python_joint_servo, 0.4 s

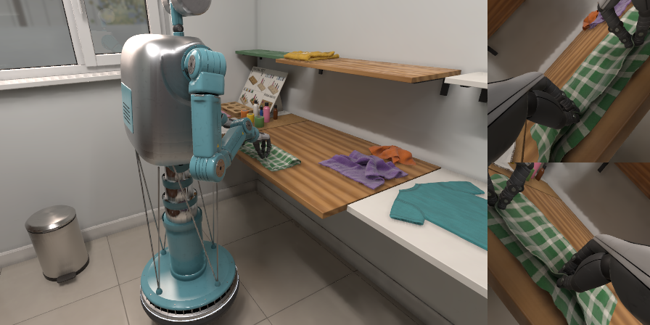R joints -6 14 -35 125 -17 -59 26, 375 -75 801, 23 7 -97, 94 26 24, 0, tips 15 35 126, 22 49 125, 5 49 126. L joints 46 44 -96 128 -17 -74 87, 366 105 802, 23 -6 -97, -94 25 -24, 0, tips 15 -39 125, 22 -49 125, 4 -49 125. Torso joints 314. Base. Camera -309 -1121 1328, 44 80 -41, 87 -49 -2
right.servo_j([-0.109, 0.252, -0.612, 2.173, -0.290, -1.023, 0.462])
right.gripper.move(0.000)
right.move_thumb(0.015, 0.035, 0.126)
right.move_index(0.022, 0.049, 0.125)
right.move_middle(0.005, 0.049, 0.126)
left.servo_j([0.805, 0.772, -1.681, 2.232, -0.289, -1.283, 1.517])
left.gripper.move(0.000)
left.move_thumb(0.015, -0.039, 0.125)
left.move_index(0.022, -0.049, 0.125)
left.move_middle(0.004, -0.049, 0.125)
torso.move(0.314)
base.move(0.000, 0.000, 0.000)

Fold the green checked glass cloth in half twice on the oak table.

right.servo_j([-0.126, 0.257, -0.613, 2.189, -0.299, -1.022, 0.464])
right.move_thumb(0.016, 0.055, 0.120)
right.move_index(0.020, 0.039, 0.121)
right.move_middle(0.005, 0.042, 0.123)
left.servo_j([0.817, 0.775, -1.706, 2.245, -0.297, -1.296, 1.532])
left.move_thumb(0.017, -0.055, 0.119)
left.move_index(0.020, -0.040, 0.122)
left.move_middle(0.004, -0.045, 0.123)
